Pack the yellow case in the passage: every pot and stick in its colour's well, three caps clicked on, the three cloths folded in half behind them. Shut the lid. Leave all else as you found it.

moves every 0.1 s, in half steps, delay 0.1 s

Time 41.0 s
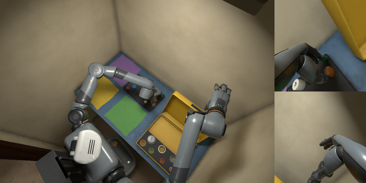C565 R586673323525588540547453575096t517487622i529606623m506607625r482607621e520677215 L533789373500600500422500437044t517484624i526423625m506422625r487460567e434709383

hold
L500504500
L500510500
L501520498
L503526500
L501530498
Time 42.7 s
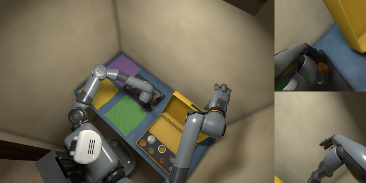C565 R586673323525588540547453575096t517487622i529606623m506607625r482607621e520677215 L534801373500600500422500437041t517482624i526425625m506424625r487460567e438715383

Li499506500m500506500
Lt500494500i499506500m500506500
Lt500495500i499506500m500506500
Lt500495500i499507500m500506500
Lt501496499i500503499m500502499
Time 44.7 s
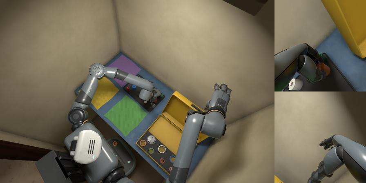C565 R586673323525588540547453575096t517487622i529606623m506607625r482607621e520677215 L534789373500600500422500437024t516474624i525434625m506433625r487458557e435709383

L489460467500514500500
L483480453500524500500
L479492439500530500500
L475498428500532500500
L477500424500534500500e493490499
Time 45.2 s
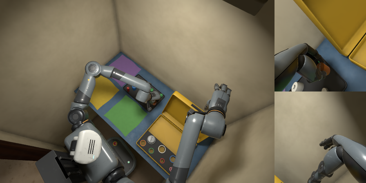C565 R586673323525588540547453575096t517487622i529606623m506607625r482607621e520677215 L530784361500600500412500452024t516474624i525434625m506433625r487458557e431706384

L475498425499534502500e497490497
L474500424499532502500
L474500424500532500500
L474500424500534500500
L475498425499534502500
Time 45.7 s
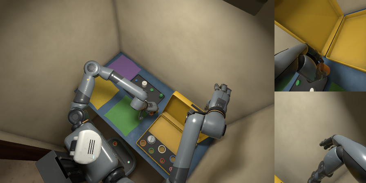C565 R586673323525588540547453575096t517487622i529606623m506607625r482607621e520677215 L522784338500600501401500485024t516474624i525434625m506433625r487458557e430705384

L477500424497532500500
L477500424498532499500
L475500425500532500500
L475500425500534500500
L475500425499534502500e523494489
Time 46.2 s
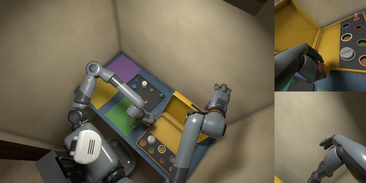C565 R586673323525588540547453575096t517487622i529606623m506607625r482607621e520677215 L517784320500600501401500512024t516474624i525434625m506433625r487458557e433705383

L474500424499532502500
L474498424500532500500
L475498428500532500500
L479500433500532500500
L479506442497530500500
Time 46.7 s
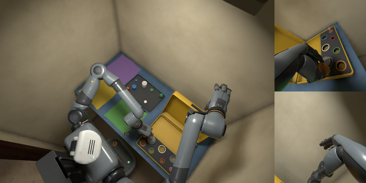C565 R586673323525588540547453575096t517487622i529606623m506607625r482607621e520677215 L510784300500600501409500541024t516474624i525434625m506433625r487458557e441704379

L483512450497524500500
L488524463500514500500
L493536478500506500500
L497538492
L498530499t503483495r500499499
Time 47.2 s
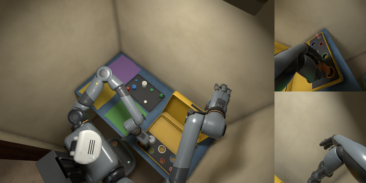C565 R587673323525588540547453575096t517487622i529606623m506607625r482607621e520677215 L507791290500600500416500555024t516474624i525434625m506433625r487458557e449709376

L499518502
hold
hold
hold
L503502500
L503504500
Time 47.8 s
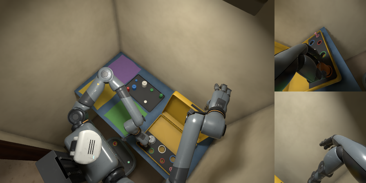C565 R586673323525588540547453575096t517487622i529606623m506607625r482607621e520677215 L507793290500600500416500554023t517473624i525433625m506433625r486457556e450710376

L503508500
L503512500
L501514498
L500516500
L499516502
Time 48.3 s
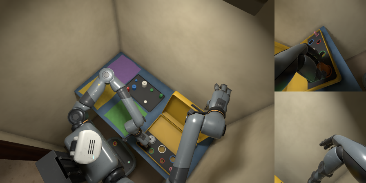C565 R586673323525588540547453575096t517487622i529606623m506607625r482607621e520677215 L507796290500600500416500555023t517473624i525433625m506433625r486457556e451712376

L499516502
L500514500
L500512497
L500510500
L500506500
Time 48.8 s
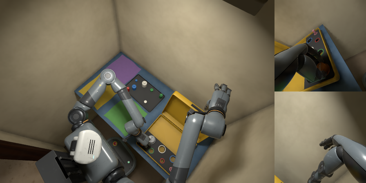C565 R586673323525588540547453575096t517487622i529606623m506607625r482607621e520677215 L507800290500600500416500555023t517473624i525433625m506433625r486457556e452715376

hold
L500500500
hold
Lt501483495
Lt501487497i500507498m500506498
Lt500496499i500502499m500502499
Lt500501500i500499500m500499500
